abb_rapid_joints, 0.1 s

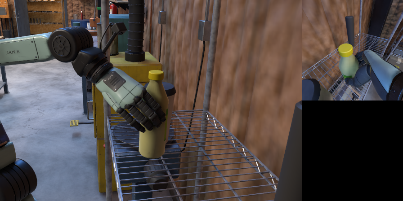R joints 38 -22 7 102 3 49 53, 399 -159 149, 59 21 -78, 34 -94 0, 55, tips 15 12 124, 21 83 125, 4 81 125, -12 75 122, -28 77 109. Camera 265 -751 404, 21 92 -34, 98 -21 3
MoveAbsJ [37.6,-22.3,7.4,101.6,2.8,49.2,53.3], vmax, fine, tool0;
g_MoveTo 55.4;
Set_thumb [15.2,11.7,124.2];
Set_index [21.2,82.7,125.4];
Set_middle [3.7,81.4,125.2];
Set_ring [-12.5,75.2,121.8];
Set_little [-27.7,76.9,109.5];

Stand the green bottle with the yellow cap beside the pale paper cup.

MoveAbsJ [31.4,-18.2,3.4,99.4,9.0,47.5,43.5], vmax, fine, tool0;
g_MoveTo 40.8;
Set_thumb [18.7,40.2,118.3];
Set_index [20.9,64.3,123.3];
Set_middle [4.4,71.0,122.8];
Set_ring [-12.5,75.3,121.8];
Set_little [-27.6,76.8,109.5];
